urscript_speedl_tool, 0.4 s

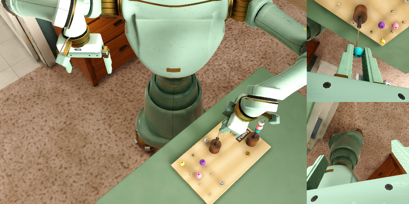R -222 670 553, 0 100 0, -100 0 6, 110. L 182 824 430, -27 95 13, -44 0 -90, 16. Camera 1020, -4 84 54, 100 5 0

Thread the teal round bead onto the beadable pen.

speedl(in_tool([0.000, 0.000, 0.000, 0.00, 0.00, 0.00]), a=5) # right
rq_move(0) # right
speedl(in_tool([-0.015, 0.001, 0.011, 0.00, 0.00, 0.00]), a=5) # left
rq_move(255) # left
